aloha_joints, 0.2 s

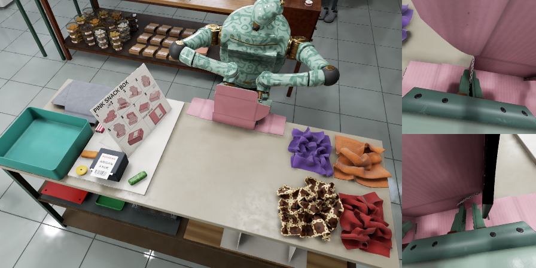R joints 127 26 -103 118 -154 100 69, 606 -78 850, 67 -3 -74, -5 -100 0, 15. L joints 124 32 -103 119 -153 93 61, 610 93 835, 65 -3 -76, -8 -100 -3, 3. Torso joints 112. Base. Camera 1585 67 1927, -60 -16 -78, -25 97 0
[2.169, 0.550, -1.792, 2.084, -2.666, 1.624, 1.070, 0.02, 2.215, 0.457, -1.795, 2.064, -2.691, 1.743, 1.206, 0.14, 0.112, 0.000, 0.000, 0.000]

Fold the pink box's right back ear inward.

[2.165, 0.531, -1.836, 2.096, -2.740, 1.639, 1.098, 0.00, 2.255, 0.542, -1.695, 2.127, -2.554, 1.754, 1.162, 0.14, 0.111, 0.000, 0.000, 0.000]
